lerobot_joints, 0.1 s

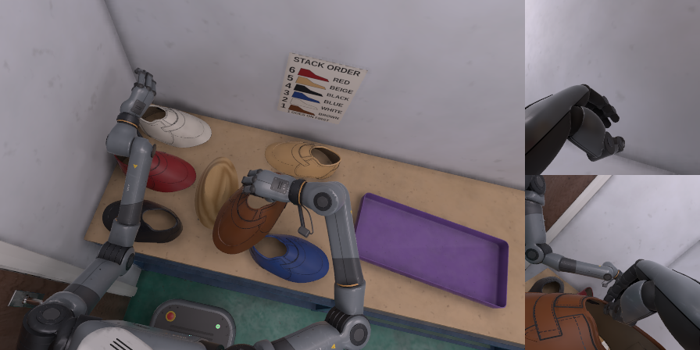R joints 41 68 -15 96 -51 71 121, 512 -151 366, 18 47 -87, 5 87 48, 0, tips 17 40 123, 24 54 124, 6 53 124, -13 49 120. L joints 41 1 9 83 -8 -21 -46, 811 267 321, 86 47 -21, -50 63 -59, 25, tips 17 -26 123, 25 -68 125, 6 -68 124, -15 -69 121. Torso joints 660. Camera 190 -175 1221, 40 0 -92, 19 -98 9
{"right_j1.pos": 40.8, "right_j2.pos": 67.8, "right_j3.pos": -15.3, "right_j4.pos": 95.6, "right_j5.pos": -50.9, "right_j6.pos": 71.3, "right_j7.pos": 121.5, "right_grip.pos": 0, "right_thumb_x.pos": 17.2, "right_thumb_y.pos": 40.2, "right_thumb_z.pos": 123.3, "right_index_x.pos": 24.1, "right_index_y.pos": 54.2, "right_index_z.pos": 124.2, "right_middle_x.pos": 5.6, "right_middle_y.pos": 53.0, "right_middle_z.pos": 124.2, "right_ring_x.pos": -12.8, "right_ring_y.pos": 49.1, "right_ring_z.pos": 120.4, "left_j1.pos": 40.8, "left_j2.pos": 1.2, "left_j3.pos": 9.2, "left_j4.pos": 83.2, "left_j5.pos": -7.7, "left_j6.pos": -21.5, "left_j7.pos": -46.4, "left_grip.pos": 26, "left_thumb_x.pos": 17.1, "left_thumb_y.pos": -26.2, "left_thumb_z.pos": 123.2, "left_index_x.pos": 25.4, "left_index_y.pos": -67.6, "left_index_z.pos": 124.9, "left_middle_x.pos": 5.6, "left_middle_y.pos": -68.1, "left_middle_z.pos": 124.4, "left_ring_x.pos": -14.5, "left_ring_y.pos": -68.7, "left_ring_z.pos": 121.1, "t1.pos": 660.1}

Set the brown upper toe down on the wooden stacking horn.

{"right_j1.pos": 48.5, "right_j2.pos": 62.9, "right_j3.pos": -20.1, "right_j4.pos": 95.8, "right_j5.pos": -52.3, "right_j6.pos": 73.4, "right_j7.pos": 119.3, "right_grip.pos": 0, "right_thumb_x.pos": 22.7, "right_thumb_y.pos": 70.9, "right_thumb_z.pos": 108.2, "right_index_x.pos": 23.1, "right_index_y.pos": 38.2, "right_index_z.pos": 116.7, "right_middle_x.pos": 5.6, "right_middle_y.pos": 43.1, "right_middle_z.pos": 119.2, "right_ring_x.pos": -13.0, "right_ring_y.pos": 47.3, "right_ring_z.pos": 119.4, "left_j1.pos": 41.7, "left_j2.pos": 2.5, "left_j3.pos": 8.9, "left_j4.pos": 79.3, "left_j5.pos": -8.6, "left_j6.pos": -23.7, "left_j7.pos": -35.8, "left_grip.pos": 27, "left_thumb_x.pos": 17.1, "left_thumb_y.pos": -25.9, "left_thumb_z.pos": 123.2, "left_index_x.pos": 25.3, "left_index_y.pos": -68.1, "left_index_z.pos": 124.8, "left_middle_x.pos": 5.6, "left_middle_y.pos": -68.5, "left_middle_z.pos": 124.6, "left_ring_x.pos": -14.9, "left_ring_y.pos": -69.0, "left_ring_z.pos": 121.1, "t1.pos": 660.3}
